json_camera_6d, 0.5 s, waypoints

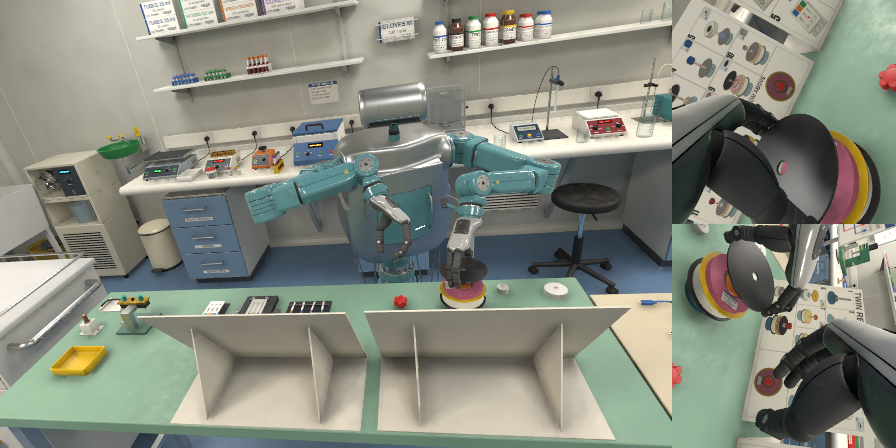R 139 67 1006, -16 98 7, 79 17 -59, 36, tips 15 21 124, 21 72 125, 4 72 125. L 325 121 1011, 23 90 36, 56 -43 71, 96, tips 16 13 121, 21 -111 121, 4 -109 123. Base. Camera 715, -14 -89 -44
{"right": {"position": [0.139, 0.067, 1.006], "rotation": [0.598, 0.036, 0.801, 0.786, 0.170, -0.594], "gripper": 0.036, "thumb": [0.015, 0.021, 0.124], "index": [0.021, 0.072, 0.125], "middle": [0.004, 0.072, 0.125]}, "left": {"position": [0.325, 0.121, 1.011], "rotation": [-0.794, -0.042, 0.607, 0.563, -0.429, 0.706], "gripper": 0.096, "thumb": [0.016, 0.013, 0.121], "index": [0.021, -0.111, 0.121], "middle": [0.004, -0.109, 0.123]}, "base": [0.000, 0.000, 0.000]}

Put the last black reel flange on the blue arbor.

{"right": {"position": [0.139, 0.067, 1.007], "rotation": [0.598, 0.036, 0.801, 0.786, 0.171, -0.594], "gripper": 0.036, "thumb": [0.015, 0.022, 0.124], "index": [0.021, 0.072, 0.125], "middle": [0.004, 0.072, 0.125]}, "left": {"position": [0.326, 0.136, 1.018], "rotation": [-0.798, -0.056, 0.601, 0.563, -0.427, 0.708], "gripper": 0.094, "thumb": [0.016, 0.006, 0.123], "index": [0.020, -0.098, 0.125], "middle": [0.004, -0.107, 0.123]}, "base": [0.000, 0.000, 0.000]}
